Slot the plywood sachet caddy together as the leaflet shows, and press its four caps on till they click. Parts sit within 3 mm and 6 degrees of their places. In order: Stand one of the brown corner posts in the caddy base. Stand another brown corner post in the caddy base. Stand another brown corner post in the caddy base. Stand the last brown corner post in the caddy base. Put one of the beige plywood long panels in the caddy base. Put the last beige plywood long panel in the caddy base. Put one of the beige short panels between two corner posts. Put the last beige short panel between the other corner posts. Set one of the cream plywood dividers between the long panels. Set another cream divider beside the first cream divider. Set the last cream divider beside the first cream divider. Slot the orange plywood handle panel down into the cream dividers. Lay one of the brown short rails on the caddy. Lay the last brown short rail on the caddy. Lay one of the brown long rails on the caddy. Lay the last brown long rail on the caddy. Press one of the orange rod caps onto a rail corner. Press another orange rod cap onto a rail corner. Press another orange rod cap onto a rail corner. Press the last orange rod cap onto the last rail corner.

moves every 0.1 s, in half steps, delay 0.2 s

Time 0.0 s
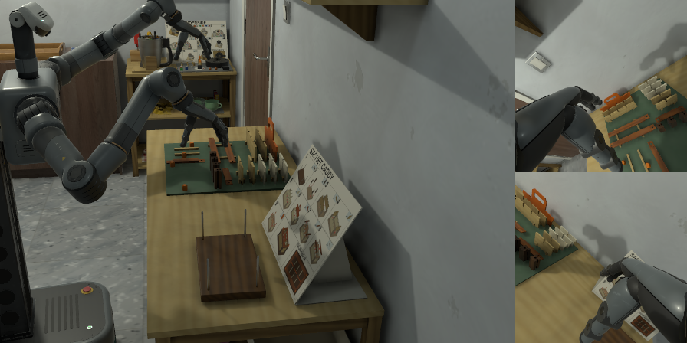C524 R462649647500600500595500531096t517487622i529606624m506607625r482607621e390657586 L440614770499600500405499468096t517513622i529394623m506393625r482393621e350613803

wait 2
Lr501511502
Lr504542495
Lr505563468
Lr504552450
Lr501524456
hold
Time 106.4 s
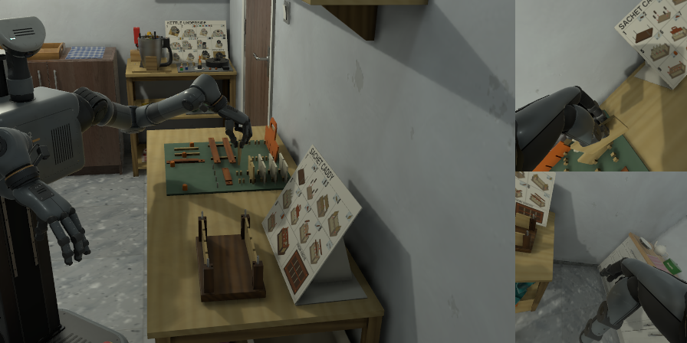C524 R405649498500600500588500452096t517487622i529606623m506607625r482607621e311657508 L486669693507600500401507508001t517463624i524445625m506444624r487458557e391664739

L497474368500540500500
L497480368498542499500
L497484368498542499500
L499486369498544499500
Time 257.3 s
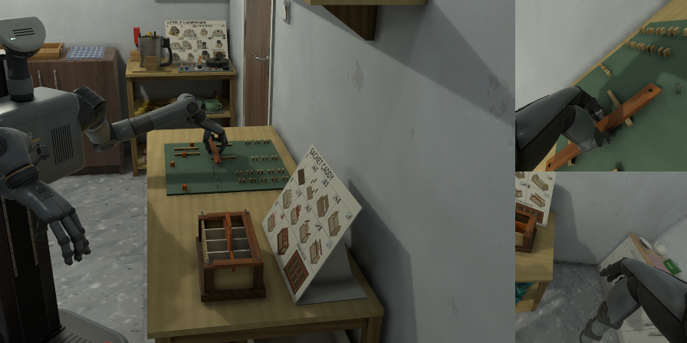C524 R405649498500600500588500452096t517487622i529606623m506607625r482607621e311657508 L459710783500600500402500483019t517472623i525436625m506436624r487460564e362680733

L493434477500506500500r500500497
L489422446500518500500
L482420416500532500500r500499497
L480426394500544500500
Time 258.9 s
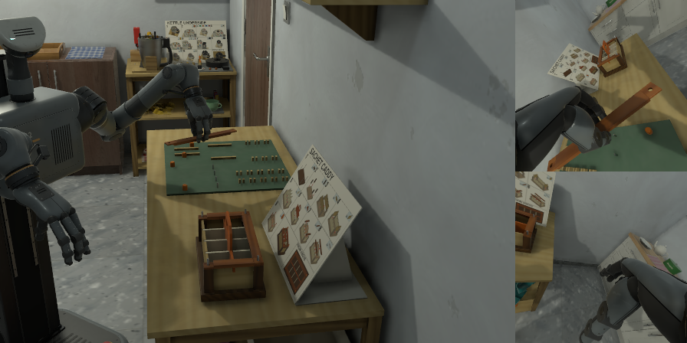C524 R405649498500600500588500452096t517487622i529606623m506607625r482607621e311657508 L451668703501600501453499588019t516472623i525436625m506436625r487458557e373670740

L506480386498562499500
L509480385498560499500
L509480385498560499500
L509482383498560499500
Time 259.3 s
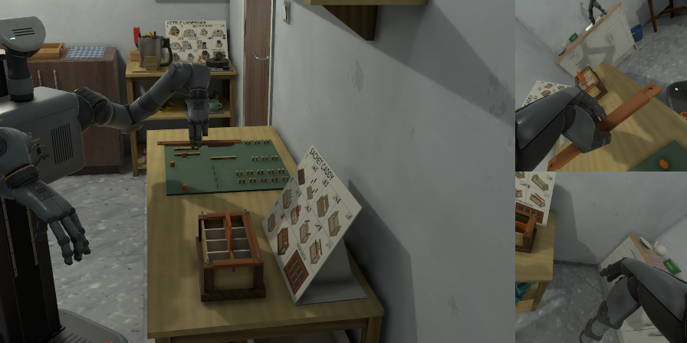C524 R405649498500600500588500452096t517487622i529606623m506607625r482607621e311657508 L451664679500600501497499600019t516472623i525436625m506436625r487458557e392662740

L511486384498560499500
L512488394498554499500e594418459
L514490408498544499500e577424458
L514492414498540499500e576456443
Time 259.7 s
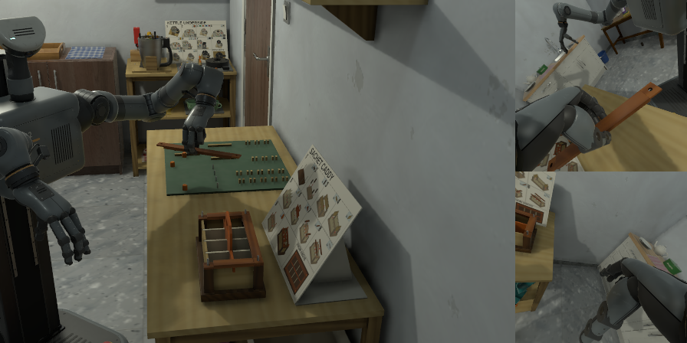C524 R405649498500600500588500452096t517487622i529606623m506607625r482607621e311657508 L453661654500600501540499592019t516472623i525436625m506436625r487458557e414646733

L516494408498544499500e588504411
L517496398498548499500
L521498385498550499500
L523500373498554499500e572496359
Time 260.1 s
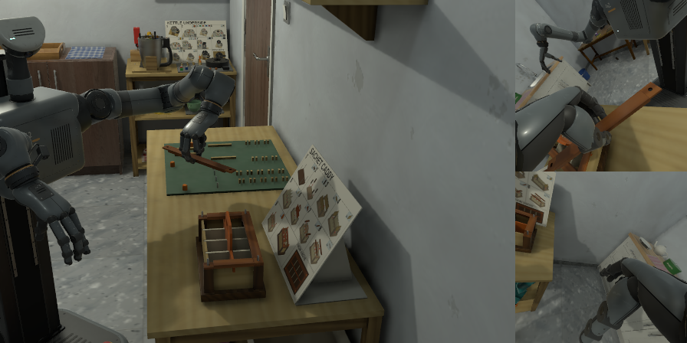C524 R404649498500600500588500452096t517487622i529606623m506607625r482607621e311657508 L456660635500600501568499574019t516472623i525436625m506436625r487458557e432644715

L523508368498554499500e560454356
L527516368499550497500e541440356
Re502502501 L531532375499546497500e523448354
L533548382499542497500e505458350
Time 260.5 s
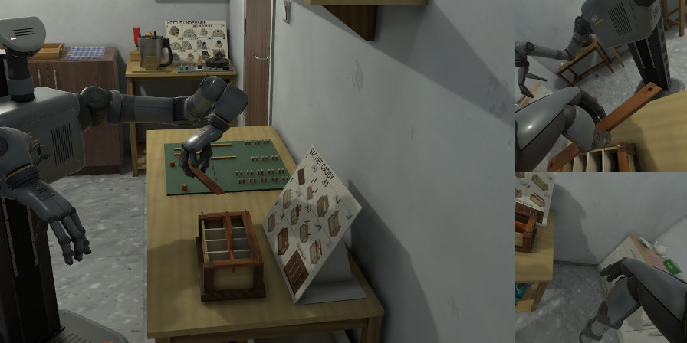C524 R405649498500600500588500452096t517487622i529606623m506607625r482607621e311656508 L461661608499600501591501542019t516472623i525436625m506436625r487458557e446638683

L531564407499530497500
L523570438499514497500
L512566470
L507550492
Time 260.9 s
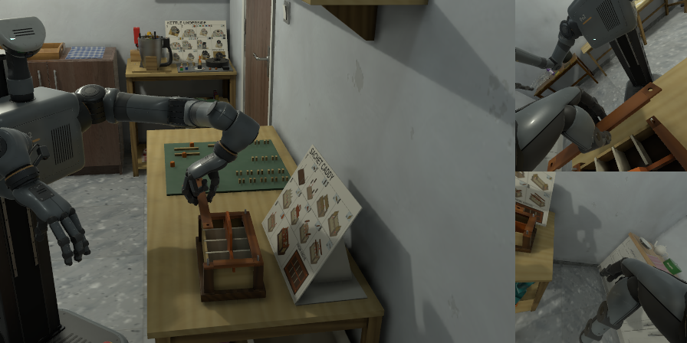C524 R405649497500600500588500452096t517487622i529606623m506607625r482607621e311657508 L468672585500600501599500516019t516472623i525436625m506436625r487458557e445634655

L504532499
L502520501
L500512500
L500508500
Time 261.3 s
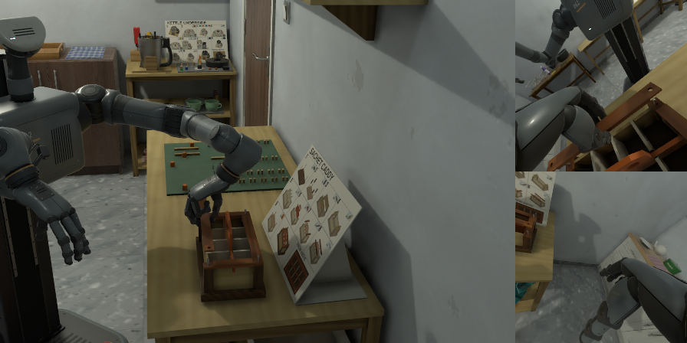C524 R405649498500600500588500452096t517487622i529606623m506607625r482607621e311657508 L469682583500600501599500515019t516472623i525436625m506436625r487458557e444638654

hold
L501502503
hold
L500500500
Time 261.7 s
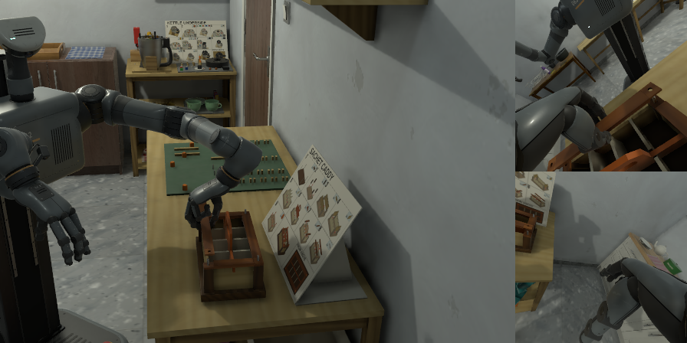C524 R405649498500600500588500452096t517487622i529606623m506607625r482607621e311657508 L469683583500600501599500516019t516472623i525436625m506436625r487458557e444638654

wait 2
L500500500
L500506500497502501500
L500514500
L498516499497500501500
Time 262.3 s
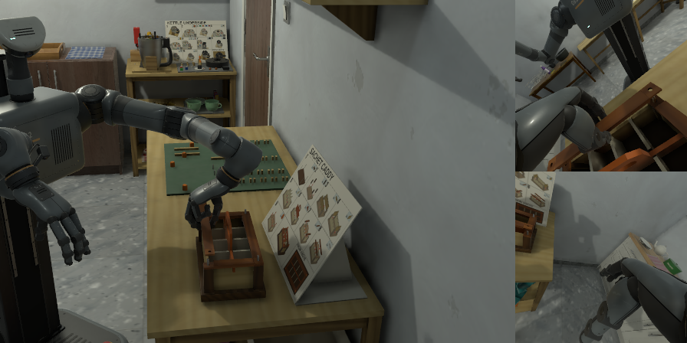C524 R405649498500600500588500452096t517487622i529606623m506607625r482607621e311657508 L469684583500600500599500515019t516472623i525436625m506436625r487458557e444639654

L497516501497500503500
L499514502
L500514500
L500510500
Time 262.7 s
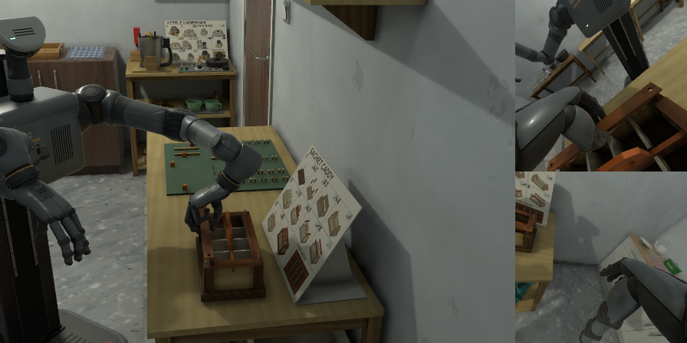C524 R405649498500600500588500452096t517487622i529606623m506607625r482607621e311657508 L469687583498600498599502515019t516472623i525436625m506436625r487458557e444641654

L500506500
hold
hold
L499512502
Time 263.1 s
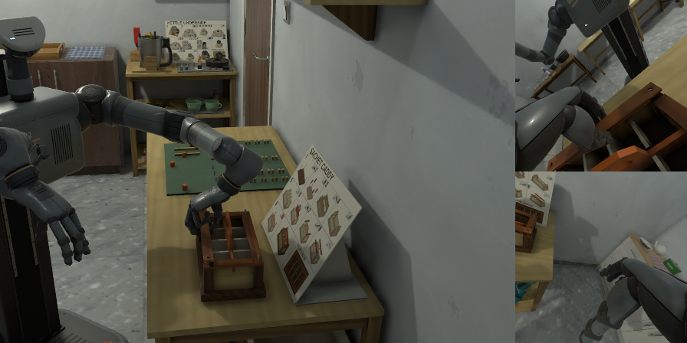C524 R404649498500600500588500452096t517487622i529606623m506607625r482607621e311657508 L469689583499600498599502515019t516472623i525436625m506436625r487458557e444641654

L497520501
L497520501
L498510499498500499500e503496505
L500504500e501498504
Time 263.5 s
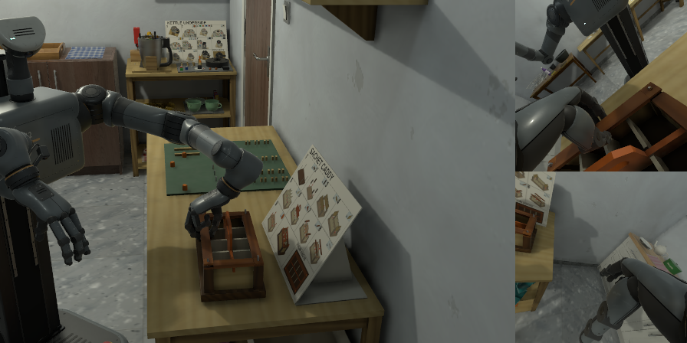C524 R405649498500600500588500452096t517487622i529606623m506607625r482607621e311657508 L468692583498600498599502515019t516472623i525436625m506436625r487458557e444643654

Le499500502
hold
L500500500
hold
